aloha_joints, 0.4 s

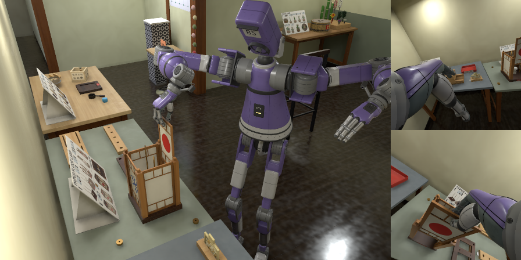R joints 127 66 -106 125 64 -90 90, 442 -283 427, 2 0 -100, 84 -54 2, 2, tips 16 38 124, 24 54 126, 7 55 126, -10 43 55. L joints 86 124 -67 119 139 -50 -23, 288 400 490, 17 -38 -91, -95 20 -26, 96, tips 15 12 123, 21 -106 124, 4 -106 125, -13 -107 122. Torso joints 521. Base. Camera 1410 439 1095, -74 -44 -51, -50 87 -2
[1.498, 2.172, -1.167, 2.078, 2.434, -0.880, -0.403, 1.00, 0.015, 0.012, 0.123, 0.021, -0.106, 0.124, 0.004, -0.106, 0.125, -0.013, -0.107, 0.122, 2.218, 1.155, -1.846, 2.177, 1.125, -1.565, 1.575, 0.02, 0.016, 0.038, 0.124, 0.024, 0.054, 0.126, 0.007, 0.055, 0.126, -0.010, 0.043, 0.055, 0.521, 0.000, 0.000, 0.000]

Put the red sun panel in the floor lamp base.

[1.499, 2.172, -1.167, 2.078, 2.435, -0.880, -0.404, 1.00, 0.015, 0.012, 0.123, 0.021, -0.106, 0.124, 0.004, -0.106, 0.125, -0.012, -0.107, 0.122, 2.040, 1.162, -1.910, 2.205, 0.929, -1.462, 1.686, 0.00, 0.017, 0.048, 0.121, 0.023, 0.048, 0.124, 0.006, 0.051, 0.124, -0.010, 0.043, 0.056, 0.521, 0.000, 0.000, 0.000]
